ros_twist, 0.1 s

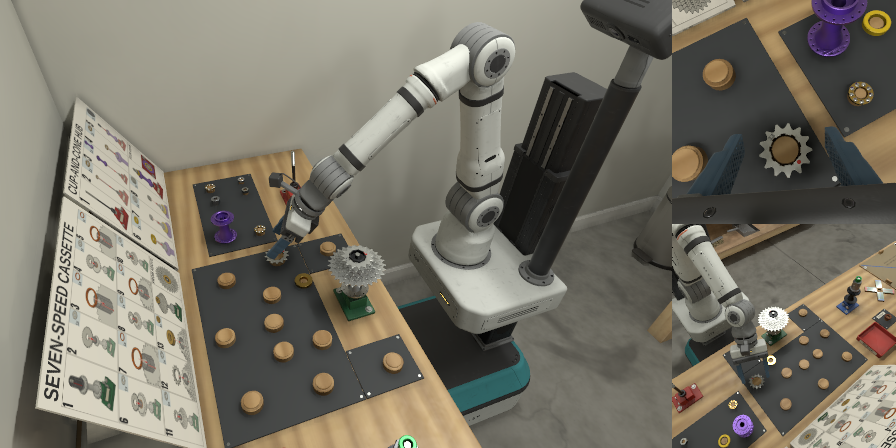R 575 -32 63, 51 -22 -83, -40 -92 0, 71. Camera 721 701 762, -28 -70 -66, -94 35 3

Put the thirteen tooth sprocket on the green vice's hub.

twist: {linear: {x: 0.002, y: 0.001, z: -0.061}, angular: {x: 0.00, y: 0.00, z: 0.00}}
gripper: {position: 0.071}
